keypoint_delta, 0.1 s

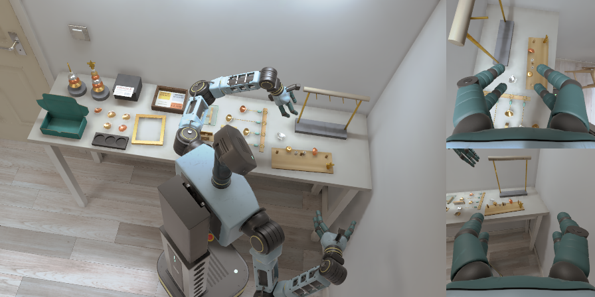R 492 1335 537, 26 34 90, 96 0 -28, 112, tips 19 -66 131, 19 66 131, -19 66 131, -19 -66 131. L 377 1321 1051, 58 81 0, -1 0 -100, 49, tips 19 33 131, 19 -32 131, -19 -32 131, -19 32 131. Base. Camera 1608, 5 85 53, 100 -6 0

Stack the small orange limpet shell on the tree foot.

R500500500i500500500m500500500 L528550480460519484476519492t500500500i500499500m500499500r500501500
